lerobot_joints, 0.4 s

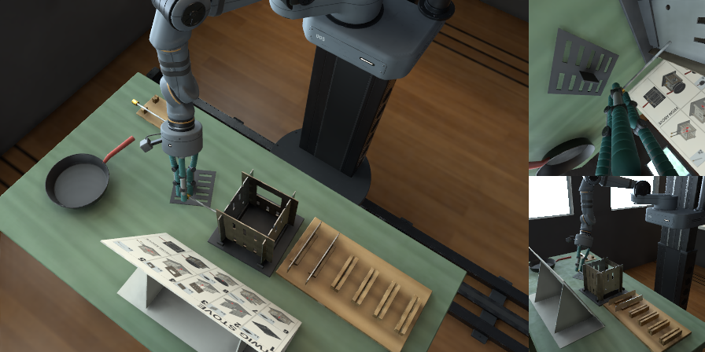R joints 41 -21 68 112 121 32 16, 592 -136 821, 40 24 -89, -17 97 19, 16. Torso joints 865. Base. Camera 970 341 1960, -42 -26 -87, -57 82 3
{"j1.pos": 40.9, "j2.pos": -21.5, "j3.pos": 68.2, "j4.pos": 111.9, "j5.pos": 120.9, "j6.pos": 32.1, "j7.pos": 15.6, "grip.pos": 13, "t1.pos": 864.6, "forward.pos": 0.0, "left.pos": 0.0, "turn_left.pos": 0.0}

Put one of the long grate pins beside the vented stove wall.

{"j1.pos": 37.4, "j2.pos": -25.6, "j3.pos": 67.8, "j4.pos": 117.6, "j5.pos": 133.2, "j6.pos": 36.8, "j7.pos": 7.5, "grip.pos": 0, "t1.pos": 864.6, "forward.pos": 0.0, "left.pos": 0.2, "turn_left.pos": 0.0}
